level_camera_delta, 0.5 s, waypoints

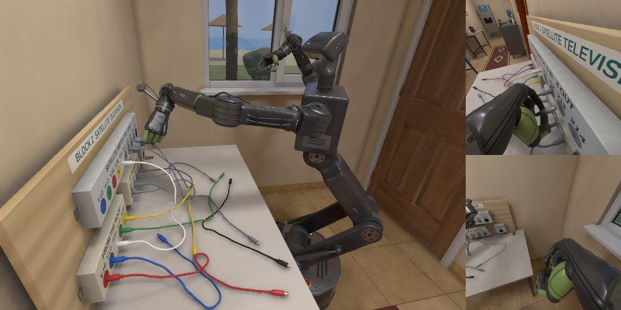R 184 167 1322, -23 82 -52, -91 1 41, 10, tips 17 29 106, 17 64 108, 6 43 74, -10 40 66, -22 39 60. L -325 367 796, -49 87 -9, -19 0 98, 1, tips 18 -35 106, 18 -57 108, 7 -45 62, -10 -43 55, -22 -42 50. Base. Camera 574, 1 45 89, 100 -3 0

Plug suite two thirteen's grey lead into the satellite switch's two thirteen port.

R500500499499500500501t500500500i500500500m500500499r500500500l500500500 L494507502502493493499t501492496i501508496m500501500r500500501l501501501 B500500500
